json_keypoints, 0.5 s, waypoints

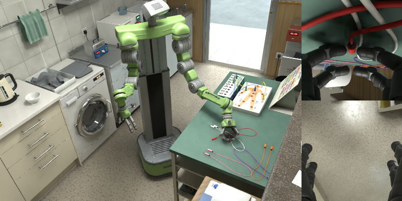R 397 -343 911, -2 3 -100, 87 48 0, 126, tips 18 -74 147, 18 74 147, -18 74 147, -18 -74 147. L 710 283 816, 69 -21 -69, 29 96 0, 14, tips 18 15 130, 18 -16 132, -18 -11 130, -18 11 130. Base. Camera 1850 -468 2111, -80 17 -57, 27 96 -9
{"right": {"points": [399.3, -347.0, 1030.8, 333.1, -378.4, 911.0, 460.9, -307.7, 910.9], "thumb": [18.4, -73.9, 146.7], "index": [18.4, 73.7, 146.7], "middle": [-18.4, 73.7, 146.7], "ring": [-18.4, -73.7, 146.7]}, "left": {"points": [626.8, 308.2, 898.9, 715.0, 299.1, 816.2, 705.0, 266.5, 816.2], "thumb": [18.1, 14.5, 129.9], "index": [18.4, -15.6, 131.7], "middle": [-18.4, -10.7, 130.5], "ring": [-18.4, 10.6, 130.0]}, "base": [0.0, 0.0, 0.000]}

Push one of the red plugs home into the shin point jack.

{"right": {"points": [399.7, -346.6, 1030.9, 333.6, -378.1, 911.0, 461.4, -307.4, 910.9], "thumb": [18.4, -73.8, 146.7], "index": [18.4, 73.6, 146.7], "middle": [-18.4, 73.6, 146.7], "ring": [-18.4, -73.6, 146.7]}, "left": {"points": [626.2, 308.8, 895.6, 716.1, 306.1, 812.7, 702.1, 260.8, 812.6], "thumb": [19.2, 24.0, 131.6], "index": [18.4, -19.8, 130.6], "middle": [-18.4, -18.8, 130.4], "ring": [-18.4, 19.2, 130.9]}}
